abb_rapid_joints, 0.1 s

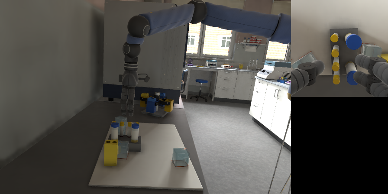R joints 101 17 -117 70 -70 18 61, 940 -103 188, 0 0 -100, 11 99 0, 49, tips 0 -37 177, 15 35 178, -15 35 178. Torso joints 824. Base. Camera 922 786 463, -6 -97 -24, -100 4 7
MoveAbsJ [101.3,16.6,-117.5,70.4,-70.4,18.1,60.7], vmax, fine, tool0;
g_MoveTo 49.3;
Set_thumb [0.0,-36.5,176.5];
Set_index [15.2,35.2,178.3];
Set_middle [-15.2,35.3,177.9];
Set_torso [824.4];
Set_base [0.0,0.0,0.0];

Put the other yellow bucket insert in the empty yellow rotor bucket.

MoveAbsJ [99.6,10.2,-117.2,63.0,-70.6,19.5,57.8], vmax, fine, tool0;
Set_thumb [0.0,-36.6,176.5];
Set_index [15.2,35.3,178.2];
Set_middle [-15.2,35.0,177.9];
Set_base [0.1,0.1,0.0];
